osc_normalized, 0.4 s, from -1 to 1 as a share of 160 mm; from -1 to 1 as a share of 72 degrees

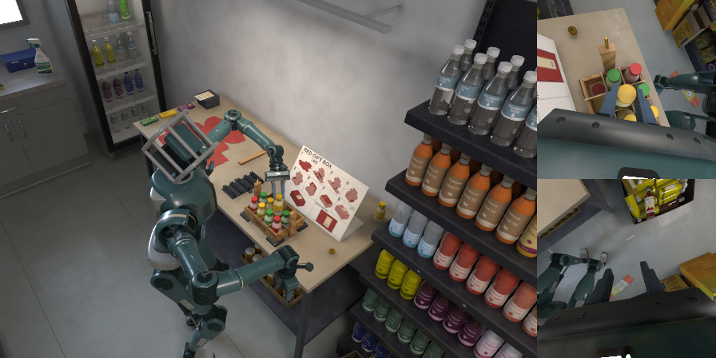R 440 -358 1023, 0 0 -100, 40 -92 0, 48. L 435 149 1037, 9 -61 -79, -99 -16 1, 28. Base. Camera 333 -1236 2331, 3 76 -65, 100 -1 3

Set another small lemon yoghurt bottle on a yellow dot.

[0.000, 0.000, 0.000, 0.000, 0.000, 0.000, 0.14, 0.007, 0.010, -0.115, 0.000, 0.000, 0.000, 0.54, 0.000, 0.000, 0.000]
